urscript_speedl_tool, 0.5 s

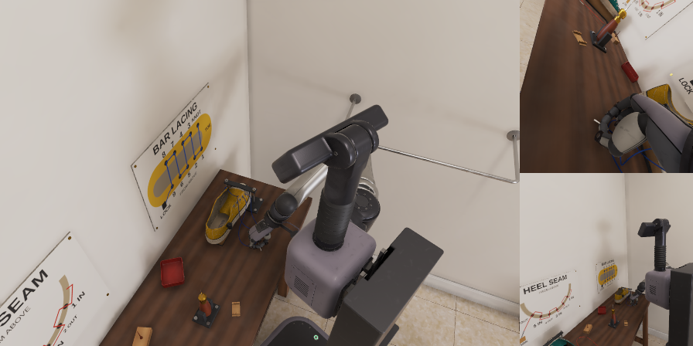R -1 1085 677, 0 100 0, -94 0 -34, 0, tips 15 33 91, 16 43 93, 6 38 53, -9 36 47. Base. Camera 1098, 0 73 69, 100 0 0

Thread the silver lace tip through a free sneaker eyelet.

speedl(in_tool([0.000, 0.000, 0.014, 0.00, 0.00, 0.00]), a=5)
rq_move(255)
set_thumb([0.000, 0.000, 0.000])
set_index([0.000, 0.000, 0.000])
set_middle([0.000, 0.000, 0.000])
set_ring([0.000, 0.000, 0.000])
set_base([0.000, 0.000, 0.000])
